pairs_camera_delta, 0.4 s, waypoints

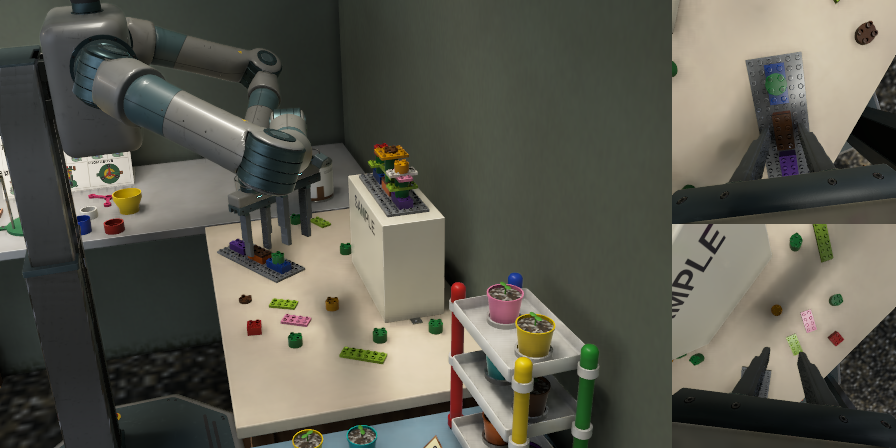R -90 25 1749, 5 91 41, -72 31 -62, 48. L -203 62 2016, 5 91 41, -72 31 -62, 48. Base. Camera 911, -5 -91 -41

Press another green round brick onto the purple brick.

R: position x=+0 y=+0 z=+0 | L: position x=+33 y=-35 z=-12 rotation rx=-1.8 ry=-4.8 rz=-3.8 | base forward=+0 left=+0 turn_left=+0.0
